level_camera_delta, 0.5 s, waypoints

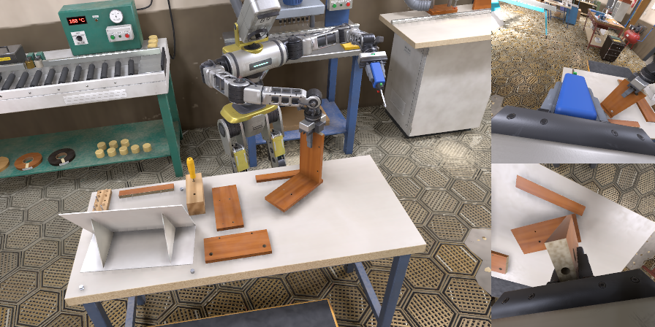R 207 967 1350, 0 100 1, 73 -1 68, 16. L 500 788 1549, 4 41 -91, -100 -1 -5, 42. Base. Camera 1194, -4 62 79, 100 7 0

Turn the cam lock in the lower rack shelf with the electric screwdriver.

R557520516499511500484 L500499501500500500490
